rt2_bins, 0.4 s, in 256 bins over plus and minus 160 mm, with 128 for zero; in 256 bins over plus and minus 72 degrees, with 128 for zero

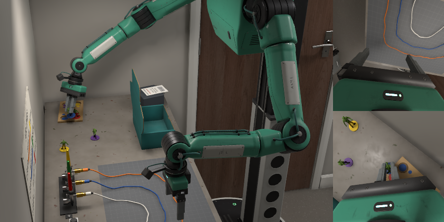R 716 -352 893, 32 31 -90, 68 -73 -1, 13. L 477 503 993, 0 0 -100, 0 -100 0, 110. Base. Camera 824 1594 1966, -24 -84 -49, -96 28 1

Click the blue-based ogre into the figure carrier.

0 138 93 112 129 127 98 255 128 128 128 128 128 128 0 128 128 128
